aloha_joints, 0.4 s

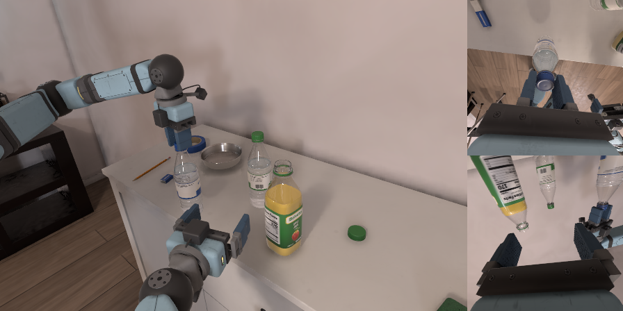R joints 73 -1 -93 91 -21 -28 95, 525 300 161, 42 91 0, -91 42 0, 94. L joints 132 90 -120 116 96 -101 -111, 429 545 217, 0 0 -100, 66 -75 0, 30. Torso joints 210. Camera 574 -153 538, -2 88 -47, 100 -3 -9
[2.305, 1.567, -2.087, 2.030, 1.669, -1.767, -1.942, 0.32, 1.277, -0.020, -1.625, 1.583, -0.375, -0.486, 1.661, 1.00, 0.210]

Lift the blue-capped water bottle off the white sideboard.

[2.322, 1.528, -2.031, 2.007, 1.723, -1.824, -2.103, 0.28, 1.276, -0.020, -1.624, 1.584, -0.376, -0.486, 1.661, 0.94, 0.210]
